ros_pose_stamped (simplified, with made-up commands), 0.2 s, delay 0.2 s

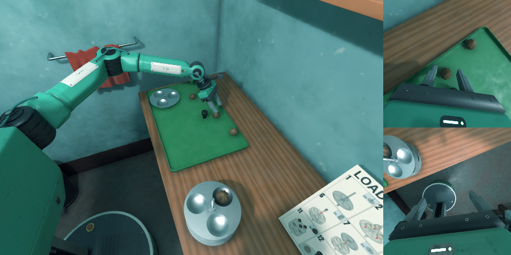R 451 -217 302, 0 0 -100, 0 -100 0, 110. L 730 484 74, 43 -31 -85, -57 -82 0, 50. Base. Camera 517 -195 706, 7 66 -74, 99 -16 -4
right_pose: {position: {x: 0.4511, y: -0.2171, z: 0.3022}, orientation: {x: 1.000, y: 0.000, z: -0.001, w: 0.000}}
right_gripper: {position: 0.1100}
left_pose: {position: {x: 0.7295, y: 0.4838, z: 0.0735}, orientation: {x: 0.917, y: -0.288, z: 0.262, w: 0.085}}
left_gripper: {position: 0.0499}
base: {forward: 0.0000, left: 0.0000, turn_left: 0.000}

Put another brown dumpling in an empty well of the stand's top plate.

right_pose: {position: {x: 0.4510, y: -0.2170, z: 0.3022}, orientation: {x: 1.000, y: 0.000, z: -0.001, w: 0.000}}
left_pose: {position: {x: 0.7272, y: 0.4836, z: 0.0541}, orientation: {x: 0.918, y: -0.284, z: 0.262, w: 0.084}}
base: {forward: 0.0000, left: -0.0001, turn_left: 0.000}
